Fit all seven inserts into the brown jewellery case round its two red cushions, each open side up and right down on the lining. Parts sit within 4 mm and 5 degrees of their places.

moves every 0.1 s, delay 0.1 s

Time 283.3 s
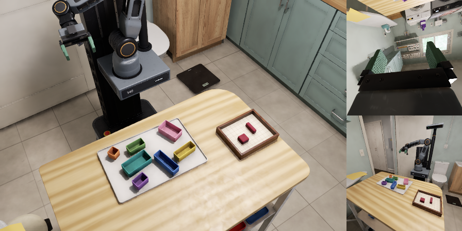C551 R410688482541543420590496544094e462652563

hold
B505500500
B518500500
B534500500
B547500500
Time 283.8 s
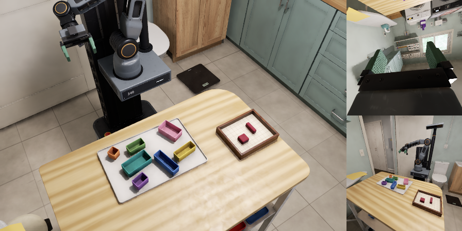C551 R412687479541543420590496544094e464652561

B551500500
B547500500
B536500500
B520500500
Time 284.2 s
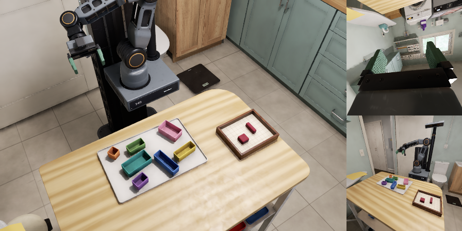C551 R423688461541544420590496544094e474652544

hold
hold
hold
hold
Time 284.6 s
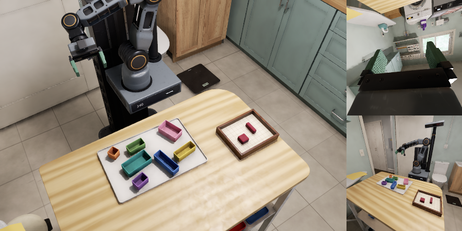C551 R424688459541543420590496544094e477652540

R502505495500499502460
R504511490500498505460
R506517484500496512460
R506520483499493519500
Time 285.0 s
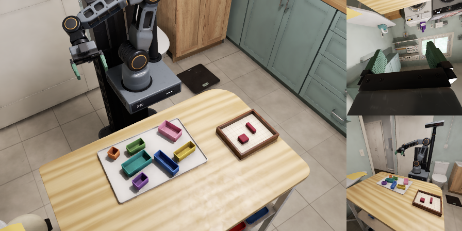C551 R425691456540546421589501545094e476651541

R506521482499490525460
R505521482499488528464
R505521482500486528500
R506521483501485528500
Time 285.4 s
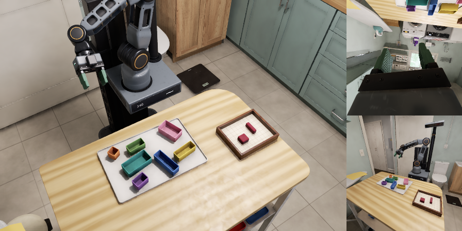C551 R428699448533558425575532558059e471651543

R506521483501485527500
R505521483501484527500
R505521483502483526500
R505521484503483525500
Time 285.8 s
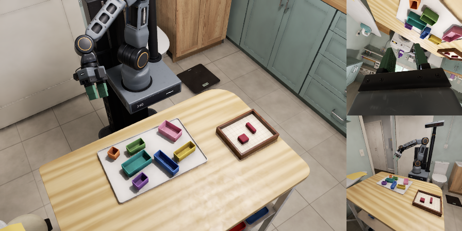C551 R430708441524571433543554573046e464649542

R505520484503482525500
R505520484504481524500
R505521484505480523500
R505521484506480523500
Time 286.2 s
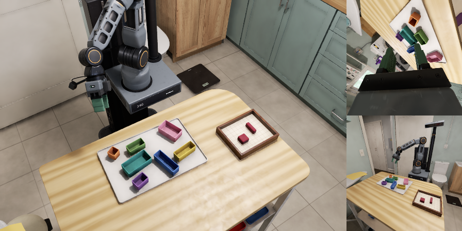C551 R432717434514581443501558582046e458648537

R505521484506479522500
R505521484507479521500
R504522485508479521500
R504521485508478520500
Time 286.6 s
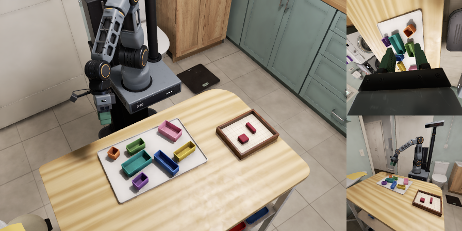C551 R434726427502589454460543581046e454647526

R504521485509477519500
R504522486510477518500
R504523487511479517500
R504523487510481515500
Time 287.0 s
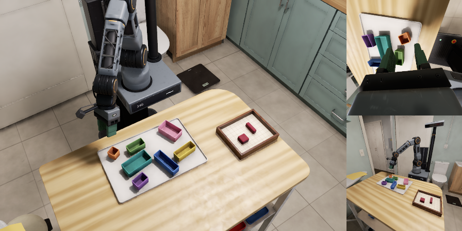C551 R436736421490593465426517566046e452648514

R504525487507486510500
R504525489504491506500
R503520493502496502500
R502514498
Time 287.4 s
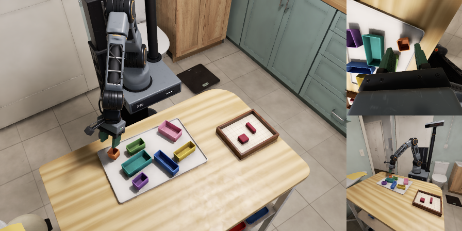C551 R437746416483594472414500552046e452651502

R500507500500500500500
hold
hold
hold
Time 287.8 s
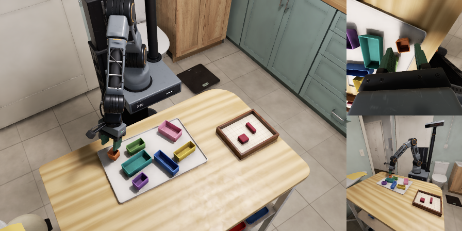C551 R438749416483595472414500552046e452652499

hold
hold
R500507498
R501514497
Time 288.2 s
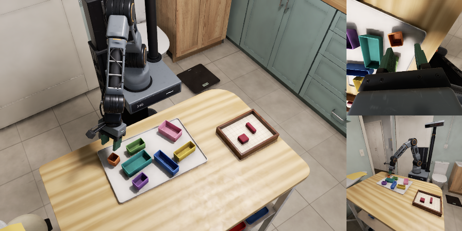C551 R438749416483594472414500552046e452652499

R501520496
R500521497
R500518499
R500512500
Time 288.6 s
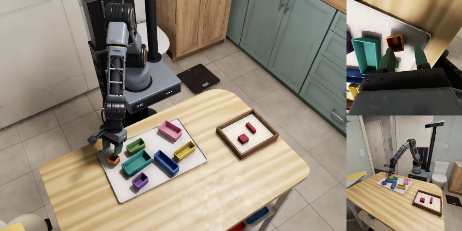C551 R438757414483595472414500552046e451655494

R500506500
R500504500
hold
hold
R500496500
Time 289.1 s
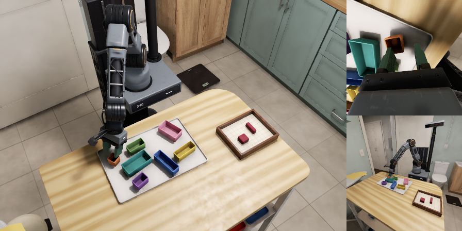C551 R438758414483594471414501552045e451655492

R500488499
R501483490
R503485482
R503491480
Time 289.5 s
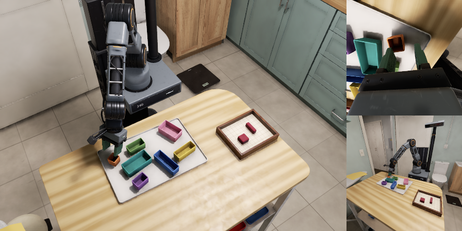C551 R438754413483594472414500552046e451655493

R502495486500501500500
R500498493
hold
hold
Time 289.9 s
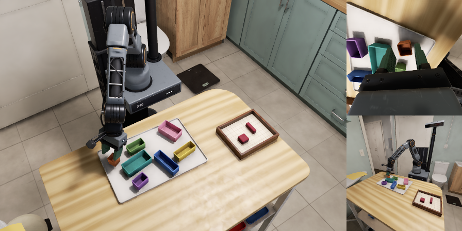C551 R439752407483595472415500552046e452656490

hold
hold
R501505500
R501510501
R501514501
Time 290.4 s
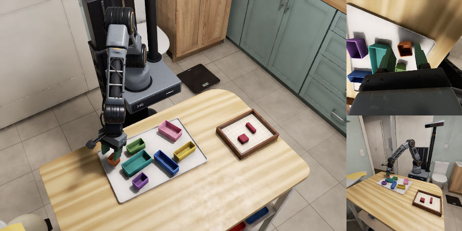C551 R439752407483594472415500552046e452656490

R500514501
R500512500
R500508500
R500504500
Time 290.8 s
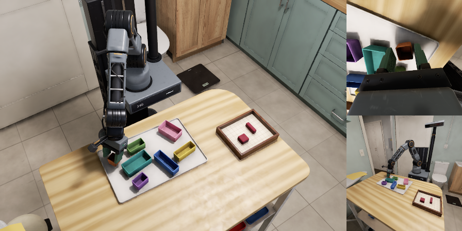C551 R439758407483595472415500552046e451658487

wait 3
R500500500500500500460
R500500500500500500460
R500500500500500500460
hold
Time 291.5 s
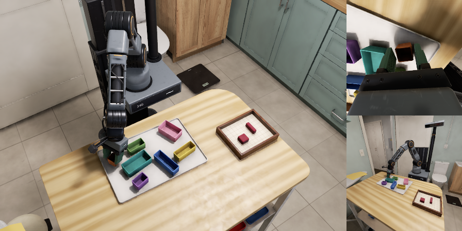C551 R439759407483594472415500552046e451658487

hold
R500500500500500500463
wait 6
R500493500
R501484500
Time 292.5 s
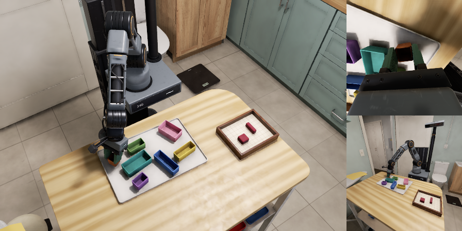C551 R439759407483594472415500552036e451658487

R504472501
R511464503
R525465506501497500500
R539472510501494500500
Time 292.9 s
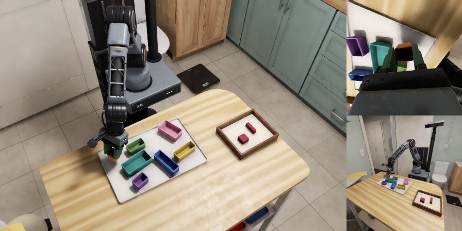C551 R441749407483594472415500552036e452655493

R548483512502490500500
R552491514502487499500
R554497514502486499500
R555500514502485499500
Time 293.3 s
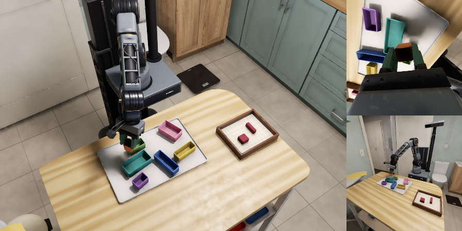C551 R459740412487595472409499541036e457652500

R555501514502485499500
R554501514502485499500
R554501514501485499500
R555501514501485499500
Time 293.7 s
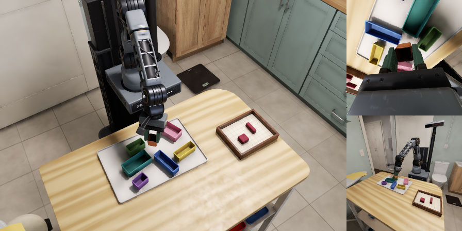C551 R482740418493596472402499521036e462651503

R555500514500485499500
R555500514500485499500
R554501513500484499500
R555501513500484499500
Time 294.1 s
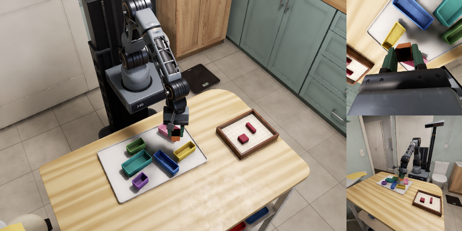C551 R505740424500596472400499500036e468652503

R555501514500485499500
R555501514499485499500
R554501514499485499500
R554500513499485499500
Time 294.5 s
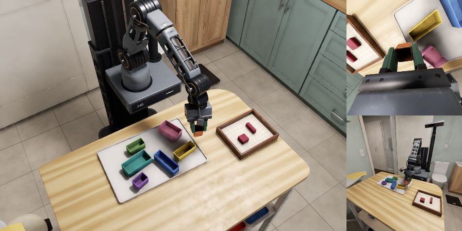C551 R528740430506596472402500478036e475654502

R555501514499485499500
R555503514498485499500
R552505513498487499500
R547507511498490499500
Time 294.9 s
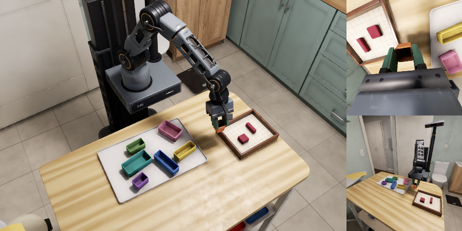C551 R551740436513595472409500458036e485659500

R539509509499494499500
R530511507500496499500
R518512504
R509510502
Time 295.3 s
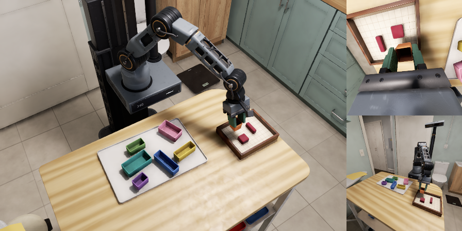C551 R567744440516595472414500449036e494665499

R503506501
hold
hold
hold
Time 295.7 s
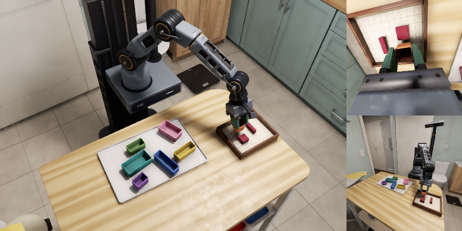C551 R570747440517595472415500448036e496666498

hold
R501505499499501500500
R502511499
R501513500
R500513500500501500500
R500513500
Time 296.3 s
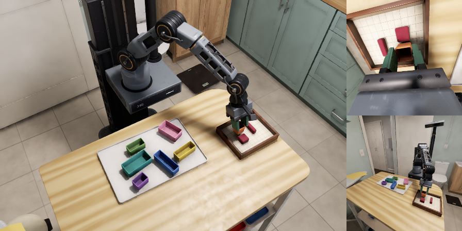C551 R570750440517594471414500449036e498668498

R500514500
R500513500
R500511500
R500506500
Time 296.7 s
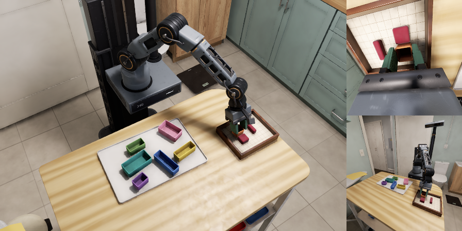C551 R570756440517594471414500450036e499669497

hold
hold
R500501500500500500510
hold
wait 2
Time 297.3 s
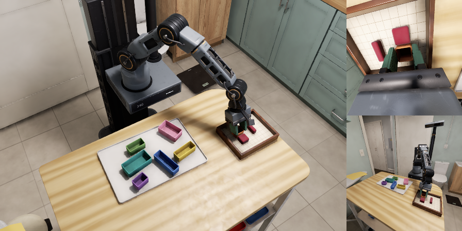C551 R570757440517594471414500450036e500670496

hold
hold
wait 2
R500494500
R500489500
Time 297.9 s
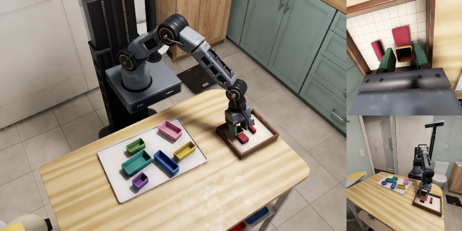C551 R570757440517594471414500450046e500670496

R500487500
R500490500
R500494500
hold
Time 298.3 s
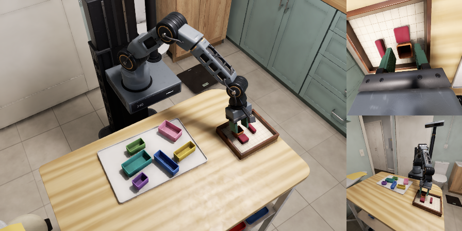C551 R570753440517594471414500450046e499668497

hold
hold
R499493499500500500468
R496486498
R485481494
